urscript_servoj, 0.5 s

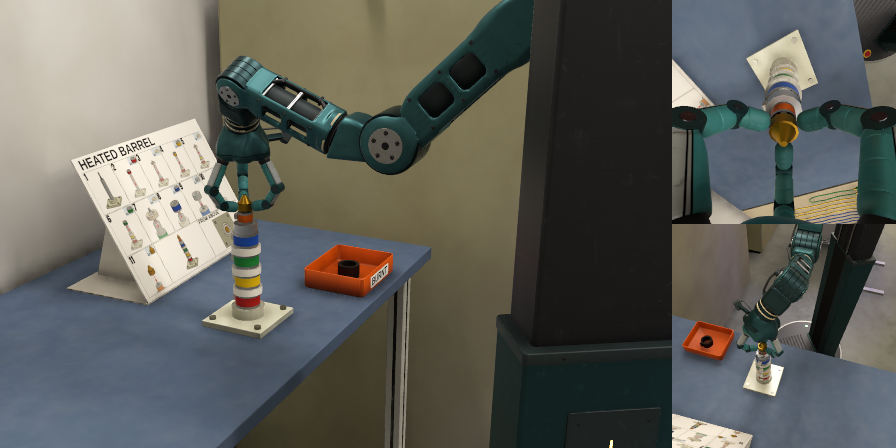R joints -60 37 76 -33 -89 -128, 392 424 208, 0 0 -100, -100 -2 0, 29, tips 0 -23 136, 20 11 135, -19 11 136. Torso joints 840. Base. Camera -1011 436 652, 94 -11 -32, -12 -99 0
servoj([-1.0499, 0.6414, 1.3214, -0.5804, -1.5577, -2.2287])
rq_move(205)
set_thumb([0.000, -0.023, 0.136])
set_index([0.020, 0.011, 0.135])
set_middle([-0.019, 0.011, 0.136])
set_torso([0.840])
set_base([0.000, 0.000, 0.0000])

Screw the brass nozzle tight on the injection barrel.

servoj([-0.9632, 0.5523, 1.4882, -0.1373, -1.3556, -2.9496])
rq_move(202)
set_thumb([0.000, -0.024, 0.136])
set_index([0.020, 0.012, 0.136])
set_middle([-0.020, 0.012, 0.136])
set_base([0.000, 0.000, -0.0002])
